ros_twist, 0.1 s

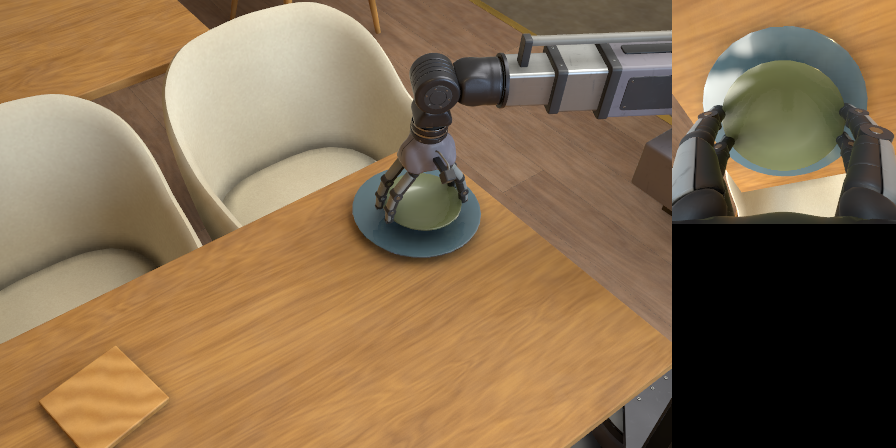R 359 500 50, 0 0 -100, 25 97 0, 125, tips 19 -72 147, 18 68 147, -18 70 147, -18 -69 147. Camera -328 1168 972, 57 -40 -72, -58 -82 0

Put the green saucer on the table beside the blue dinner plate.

twist: {linear: {x: -0.017, y: 0.002, z: 0.006}, angular: {x: 0.00, y: 0.00, z: 0.00}}
gripper: {position: 0.110}
thumb: {thumb_x: 0.000, thumb_y: 0.000, thumb_z: 0.000}
index: {index_x: 0.000, index_y: 0.000, index_z: 0.000}
middle: {middle_x: 0.000, middle_y: 0.000, middle_z: 0.000}
ring: {ring_x: 0.000, ring_y: 0.000, ring_z: 0.000}
